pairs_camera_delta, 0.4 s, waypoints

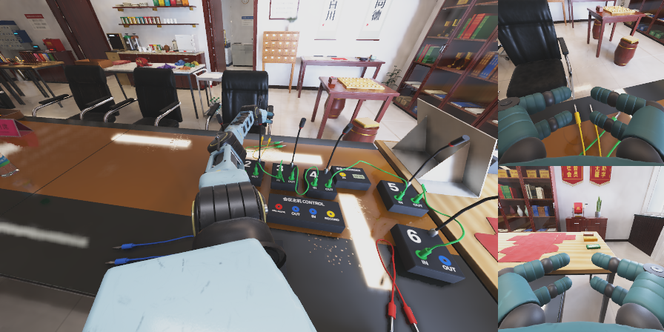R 447 335 181, 98 16 -12, -19 62 -76, 24, tips 19 -20 109, 19 20 109, -19 20 109, -19 -20 109. L 84 -275 933, 36 -19 91, 91 26 -31, 22, tips 19 19 110, 19 -19 109, -19 -19 109, -19 19 109. Base. Head 78 40. Camera 544, 0 -77 -64

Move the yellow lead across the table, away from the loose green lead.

R: position x=+0 y=+78 z=+66 rotation rx=+0.0 ry=+0.0 rz=+0.0 grip=+1 thumb thumb_x=+0 thumb_y=+0 thumb_z=+0 index index_x=+0 index_y=+0 index_z=+0 middle middle_x=+0 middle_y=+0 middle_z=+0 ring ring_x=+0 ring_y=+0 ring_z=+0 | L: position x=-1 y=+80 z=+65 grip=+1 thumb thumb_x=+0 thumb_y=+0 thumb_z=+0 index index_x=+0 index_y=+1 index_z=+0 middle middle_x=+0 middle_y=+0 middle_z=+0 ring ring_x=+0 ring_y=+0 ring_z=+0 | base forward=+0 left=+0 turn_left=+0.0
